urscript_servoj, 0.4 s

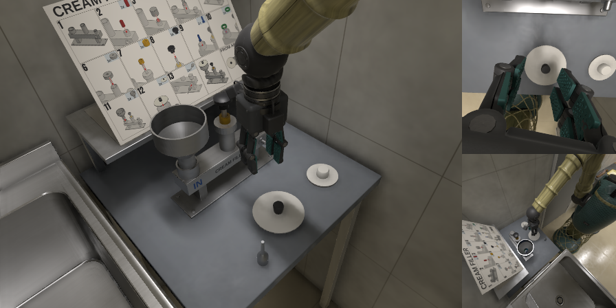R joints 158 1 -9 114 4 -44 9, 650 -308 182, 0 1 -100, -37 -93 -1, 48. Torso joints 540. Camera 341 87 666, 51 -51 -69, -75 -66 -7
servoj([2.7542, 0.0237, -0.1647, 1.9950, 0.0727, -0.7650, 0.1611])
rq_move(147)
set_torso([0.540])

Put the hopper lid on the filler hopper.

servoj([2.6728, 0.0549, -0.1764, 2.1083, 0.0638, -0.5628, 0.1384])
rq_move(140)
